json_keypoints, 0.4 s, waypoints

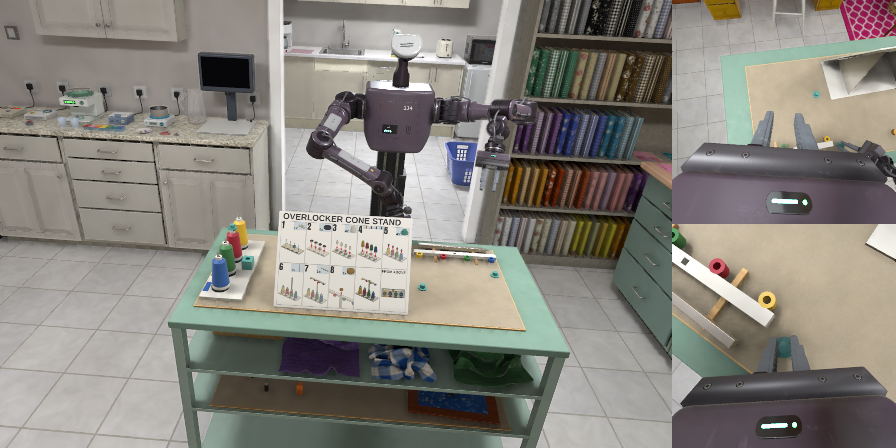R 489 45 829, 39 31 -87, 63 -78 0, 17. L 608 291 1155, 56 -15 -82, -25 -97 0, 29. Base. Camera 2198 -169 1808, -89 -3 -46, -6 100 4
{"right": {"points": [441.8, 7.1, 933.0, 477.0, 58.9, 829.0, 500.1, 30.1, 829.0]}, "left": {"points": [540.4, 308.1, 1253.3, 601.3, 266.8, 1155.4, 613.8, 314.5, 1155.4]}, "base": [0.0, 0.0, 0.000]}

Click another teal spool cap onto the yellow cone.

{"right": {"points": [442.1, -5.6, 977.1, 481.6, 40.4, 872.5, 499.6, 16.2, 873.0]}, "left": {"points": [540.3, 308.1, 1253.3, 601.3, 266.7, 1155.4, 613.7, 314.4, 1155.5]}, "base": [-0.1, 0.1, 0.000]}
